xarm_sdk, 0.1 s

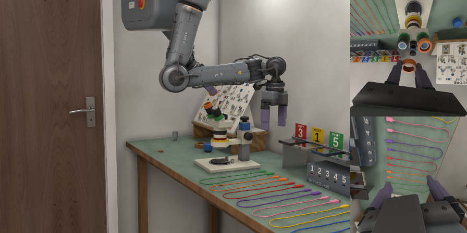R 269 -380 248, 0 0 -100, -96 -27 0, 94. L 244 -20 340, 67 -16 -72, 33 94 9, 36. Base. Camera -783 -1559 528, 48 86 -16, 88 -48 0
right.set_servo_cartesian([269.2, -380.0, 247.6, 179.8, 0.0, -74.5])
right.set_gripper_position(850)
left.set_servo_cartesian([244.4, -20.5, 340.0, 172.7, 43.1, 155.9])
left.set_gripper_position(326)
base.move(0.0, 0.0, 0.0)

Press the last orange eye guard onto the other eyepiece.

right.set_servo_cartesian([269.3, -379.7, 247.6, 179.9, 0.0, -74.5])
left.set_servo_cartesian([227.9, -37.6, 317.9, 171.4, 43.7, 153.5])
left.set_gripper_position(2)
base.move(0.1, -0.1, 0.0)
